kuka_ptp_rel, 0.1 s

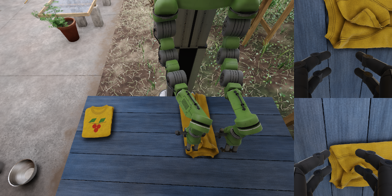R joints -14 38 34 37 54 -141 -111, 641 -57 922, 0 -1 -100, -100 0 0, 47, tips 18 -32 146, 18 32 147, -18 31 147, -18 -32 147. L joints -7 32 43 34 55 -141 61, 642 131 922, 0 0 -100, -100 0 0, 47, tips 19 32 147, 18 -32 147, -18 -32 146, -18 32 147. Torso joints 669. Base. Camera 897 -231 1750, -55 -8 -83, -5 100 -6

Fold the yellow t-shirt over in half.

R: PTP_REL {A1 -0.01, A2 -0.08, A3 -0.11, A4 0.32, A5 0.19, A6 -0.24, A7 0.20}
R: GRIP(47.4)
L: PTP_REL {A1 -0.01, A2 -0.17, A3 0.25, A4 -0.09, A5 -0.03, A6 0.03, A7 -0.02}
L: GRIP(47.0)
SET_torso({t1 -9.2})
